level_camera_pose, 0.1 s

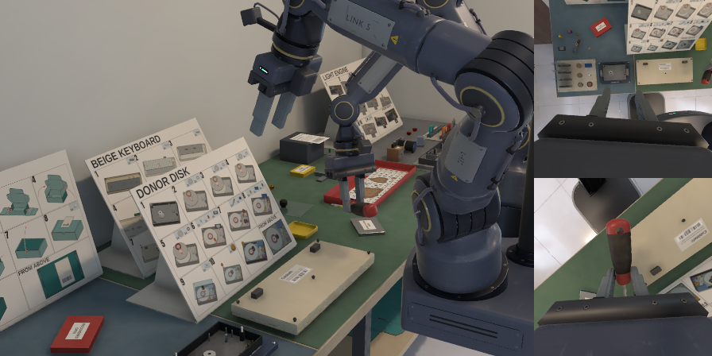R 188 613 1499, 8 98 -20, -91 -1 -41, 26. L -4 291 1062, -30 92 25, 65 0 76, 42. Base. Camera 754, -1 34 94, 100 2 0
R547653625508598480409499459026 L499573516470592525565500576042 B500500500

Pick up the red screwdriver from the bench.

R541645614504593464401499485000 L500575519474593527565496576062
